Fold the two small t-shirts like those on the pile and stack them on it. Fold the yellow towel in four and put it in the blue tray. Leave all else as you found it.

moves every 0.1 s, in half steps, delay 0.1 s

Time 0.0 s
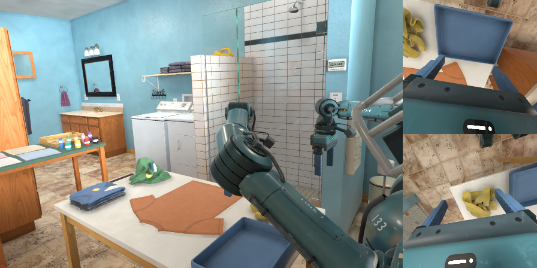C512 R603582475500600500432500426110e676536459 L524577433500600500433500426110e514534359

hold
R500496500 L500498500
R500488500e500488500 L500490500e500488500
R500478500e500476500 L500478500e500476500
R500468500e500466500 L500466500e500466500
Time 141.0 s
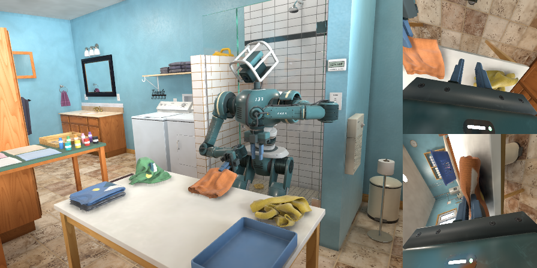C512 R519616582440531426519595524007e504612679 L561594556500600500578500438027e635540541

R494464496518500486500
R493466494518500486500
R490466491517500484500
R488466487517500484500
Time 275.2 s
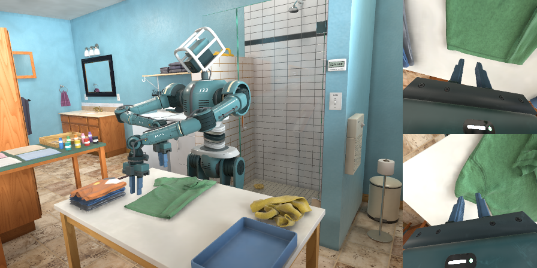C512 R444610596500600500566500425027e385542642 L424614519493599488586500449027e501540528

hold
hold
R493510505500496500500 L492508507
R485520510500492500500 L484516513
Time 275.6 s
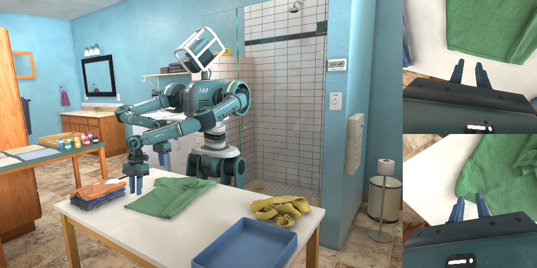C512 R444610596500600500566499425027e385542642 L424614519493599488586500450027e501540528

R480526515500490500500 L476520520
R478530515500490500500 L476522520498500501500
R478532515500490500500 L472526522
R476532516501492502500 L472526522
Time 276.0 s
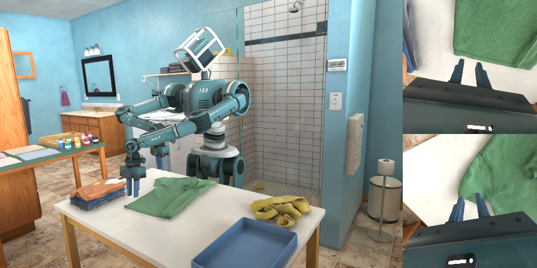C512 R439616599501600500572499430027e384543646 L419618524493599487586500449027e496543533

R476532516501492502500 L472524522
R478530515500490500500 L476522520499500503500
R480526515500490500500 L477520518
R485520510500492500500 L483516516
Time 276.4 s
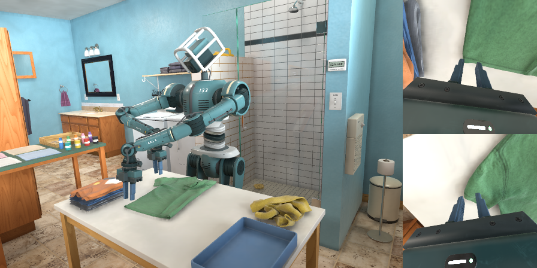C512 R435623603500600500576500435027e383545652 L413624528492599487586500449027e490546541

R491512506500494500500 L490508508
hold
L500500500
hold
L500502500
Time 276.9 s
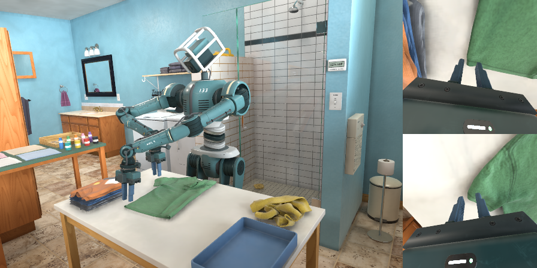C512 R433625604500600500579500438027e383545654 L412625530492599487586500450027e487548545

R500508500 L498508501
R501518497 L499516503
R501526497 L500520504
R499526498 L500522504
